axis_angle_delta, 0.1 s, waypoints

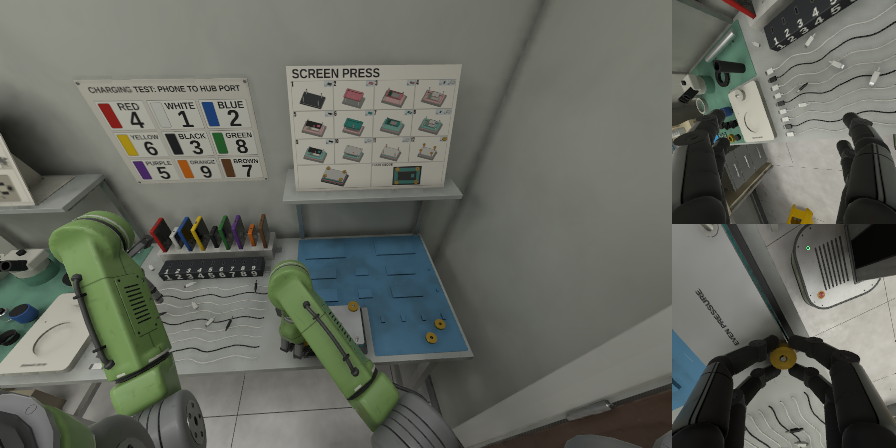R 380 100 70, 0 0 -100, -93 36 0, 9, tips 19 -12 145, 18 13 145, -18 12 145, -18 -12 145. L 417 505 224, 19 47 -86, -26 -82 -51, 126, tips 18 74 147, 18 -74 146, -18 -74 146, -18 74 147. Base. Camera 115 5 720, 74 3 -67, 4 -100 0

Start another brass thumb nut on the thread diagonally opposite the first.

right position: -0.1 0.0 0.0; rotation: 0.00 0.00 1.00 40.9; gripper: 1.0; thumb: 0.0 0.1 0.0; index: 0.0 0.0 0.0; middle: 0.0 0.0 0.0; ring: 0.0 0.1 -0.1
left position: 0.1 -0.1 -0.1; rotation: 0.94 0.35 -0.04 0.3; thumb: 0.0 0.0 0.0; index: 0.0 0.0 0.0; middle: 0.0 0.0 0.0; ring: 0.0 0.0 0.0
base: 0.0 0.0 0.0
